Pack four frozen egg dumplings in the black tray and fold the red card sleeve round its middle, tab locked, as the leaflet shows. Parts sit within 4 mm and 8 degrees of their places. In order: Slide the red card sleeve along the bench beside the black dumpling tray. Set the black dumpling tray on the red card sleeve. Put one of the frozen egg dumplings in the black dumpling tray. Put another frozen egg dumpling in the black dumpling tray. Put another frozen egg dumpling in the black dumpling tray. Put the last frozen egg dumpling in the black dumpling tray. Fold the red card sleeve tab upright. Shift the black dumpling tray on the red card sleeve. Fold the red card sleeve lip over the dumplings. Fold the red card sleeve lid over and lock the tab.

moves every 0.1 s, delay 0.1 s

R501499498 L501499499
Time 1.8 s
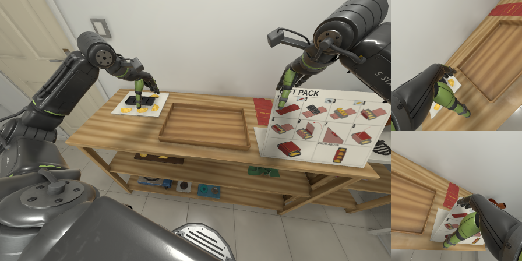C547 R572557345500600500539500592096t515488623i521606624m504606625r487607622l472604602e608538268 L453573365500600499460500408096t515512623i521394624m504394625r487393622l472396602e392564303 E523546

R501497497
R502495495
R506495487 L500498498
R511497476
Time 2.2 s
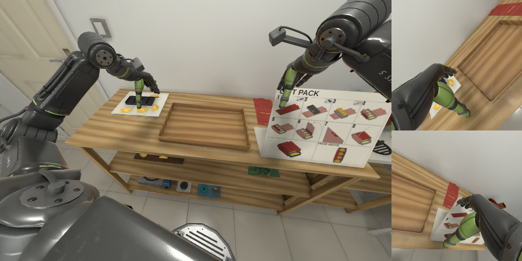C547 R573556343500600500539500592096t515488623i521606624m504606625r487607622l472604602e610538266 L453573365500600499460499408096t515512623i521394624m504394625r487393622l472396602e392564303 E523546

R516498465
R520499456
R522499452
R523499451
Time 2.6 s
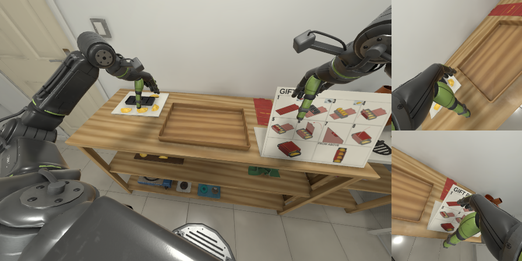C547 R580556326500600500539500592096t515488623i521606624m504606625r487607622l472604602e620540254 L453573365500600499460499408096t515512623i521394624m504394625r487393622l472396602e391564303 E523546

R522499450
R522500450
R523500450
R523499451
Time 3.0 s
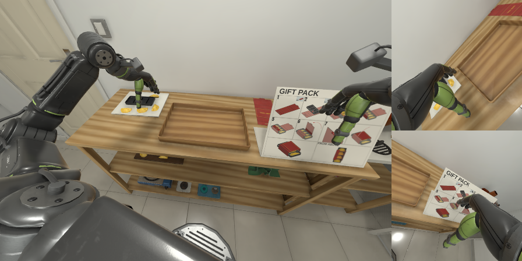C547 R590556306500600501539500592096t515488623i521606624m504606625r487607622l472604602e630543234 L453573365500600499460499408096t515512623i521394624m504394625r487393622l472396602e391564304 E523546

R520499455
R516499463
R511499475
R506499486
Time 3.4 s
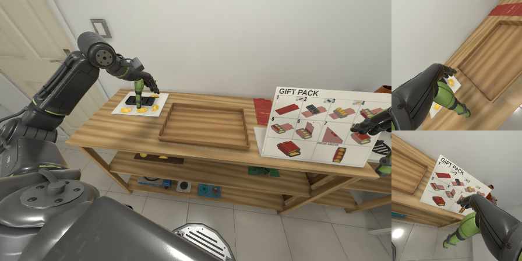C547 R597556290500600500539500592096t515488623i521606624m504606625r487607622l472604602e633545218 L453573366500600499460499408096t515512623i521394624m504394625r487393622l472396602e391564304 E523546

R502500494
R501499498
hold
hold
hold
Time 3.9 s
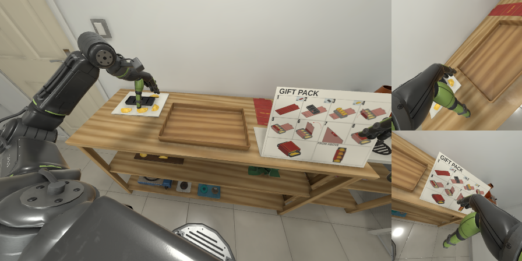C547 R598556289500600500539500592096t515488623i521606624m504606625r487607622l472604602e633545216 L453573366500600499460499408096t515512623i521394624m504394625r487393622l472396602e392564304 E523546

hold
hold
R500499498
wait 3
B503498496
B512493486
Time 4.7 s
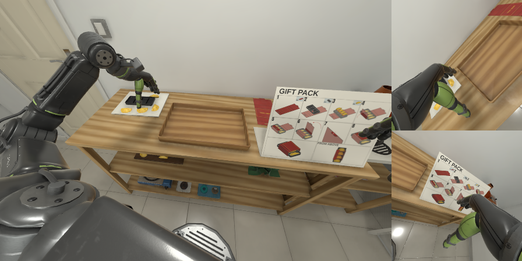C547 R598556289500600500539500592096t515488623i521606624m504606625r487607622l472604602e633545215 L453573366500600499460499408096t515512623i521394624m504394625r487393622l472396602e392564304 E523546

R502499500 B523485472
B534477458
B542471447
B547467441
